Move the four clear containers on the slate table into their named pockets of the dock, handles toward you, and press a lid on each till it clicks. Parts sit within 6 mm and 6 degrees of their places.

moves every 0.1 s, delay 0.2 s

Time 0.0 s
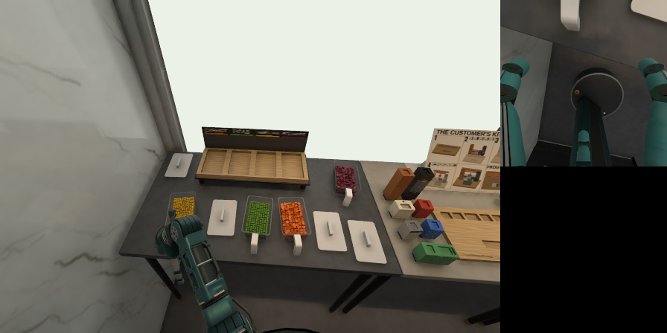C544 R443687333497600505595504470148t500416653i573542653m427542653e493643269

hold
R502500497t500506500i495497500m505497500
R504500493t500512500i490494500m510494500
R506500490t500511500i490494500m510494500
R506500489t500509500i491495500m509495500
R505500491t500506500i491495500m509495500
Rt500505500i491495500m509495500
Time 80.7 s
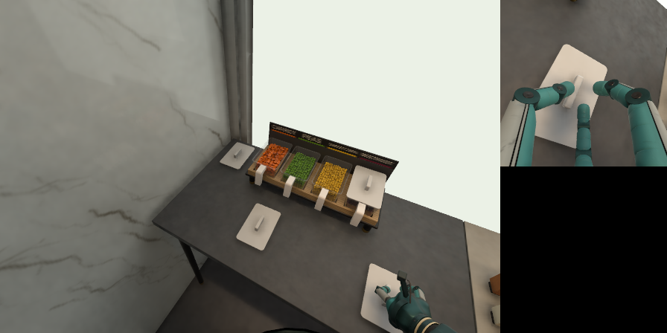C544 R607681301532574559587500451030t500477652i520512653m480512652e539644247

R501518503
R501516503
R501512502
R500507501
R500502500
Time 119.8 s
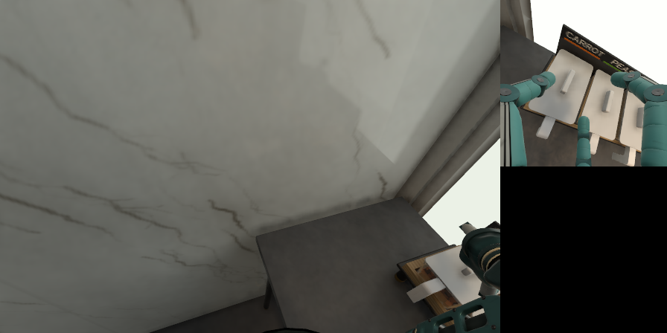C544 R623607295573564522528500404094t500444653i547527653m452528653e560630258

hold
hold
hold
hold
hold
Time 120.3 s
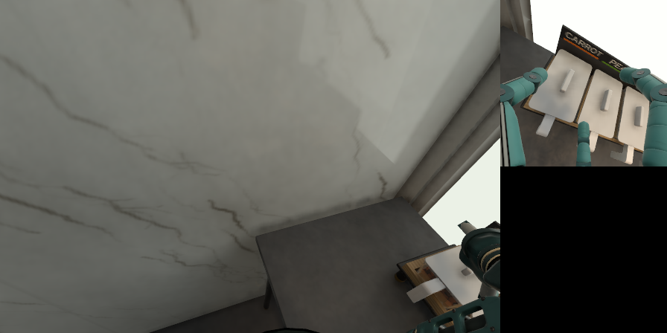C544 R623607295574564522528500404106t500439653i553531653m447531653e560630257

hold
hold
hold
hold
hold
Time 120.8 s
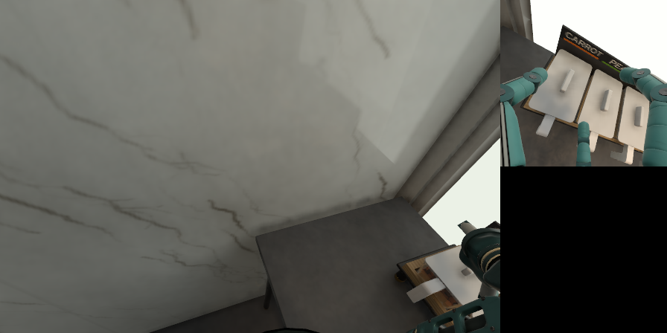C544 R623607295574564522528500404106t500439653i553531653m447531653e560630257

done
